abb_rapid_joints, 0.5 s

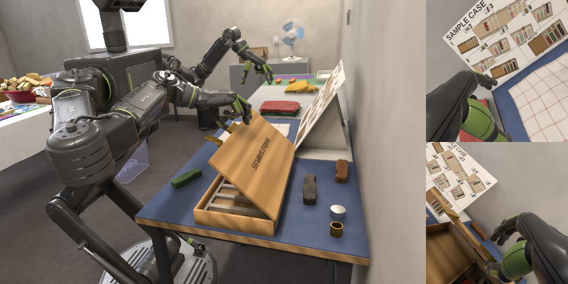R joints 76 49 -75 144 28 -73 71, 413 -58 188, 41 22 -89, 79 40 46, 34, tips 15 22 125, 24 70 126, 6 71 125, -10 40 66, -21 39 60. L joints -13 67 50 120 76 -95 11, 350 464 198, 0 0 -100, -100 0 0, 96, tips 15 12 123, 23 -106 124, 6 -106 125, -10 -40 67, -21 -39 60. Torso joints 335. Base. Camera 634 -781 446, -35 86 -37, 93 35 -9
T_ROB_R: MoveAbsJ [76.0,49.1,-75.4,144.2,28.2,-73.3,70.8], vmax, fine, tool0;
T_ROB_R: g_MoveTo 33.7;
T_ROB_R: Set_thumb [15.3,21.8,124.5];
T_ROB_R: Set_index [23.9,70.4,125.6];
T_ROB_R: Set_middle [6.3,70.7,125.1];
T_ROB_R: Set_ring [-10.1,39.9,66.0];
T_ROB_R: Set_little [-20.9,38.8,59.7];
T_ROB_L: MoveAbsJ [-13.0,66.8,50.0,120.0,76.2,-95.3,11.5], vmax, fine, tool0;
T_ROB_L: g_MoveTo 96.0;
T_ROB_L: Set_thumb [15.1,12.3,123.0];
T_ROB_L: Set_index [23.2,-105.5,124.3];
T_ROB_L: Set_middle [5.9,-106.2,125.3];
T_ROB_L: Set_ring [-10.1,-40.3,66.7];
T_ROB_L: Set_little [-21.1,-38.9,59.7];
Set_torso [335.0];
Set_base [0.0,0.0,0.0];

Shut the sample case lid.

T_ROB_R: MoveAbsJ [76.3,54.3,-74.7,141.4,36.3,-58.4,61.0], vmax, fine, tool0;
T_ROB_R: g_MoveTo 39.9;
T_ROB_R: Set_thumb [14.9,18.6,124.6];
T_ROB_R: Set_index [23.9,73.8,125.6];
T_ROB_R: Set_middle [6.3,74.1,125.1];
T_ROB_R: Set_ring [-10.2,39.9,65.9];
T_ROB_R: Set_little [-21.2,39.3,59.5];
T_ROB_L: MoveAbsJ [-13.0,66.8,50.0,120.1,76.2,-95.3,11.5], vmax, fine, tool0;
T_ROB_L: Set_thumb [15.0,12.0,123.1];
T_ROB_L: Set_index [23.1,-105.6,124.2];
T_ROB_L: Set_ring [-10.1,-40.4,66.4];
T_ROB_L: Set_little [-20.8,-38.9,59.7];
Set_base [-0.1,-0.1,0.0];
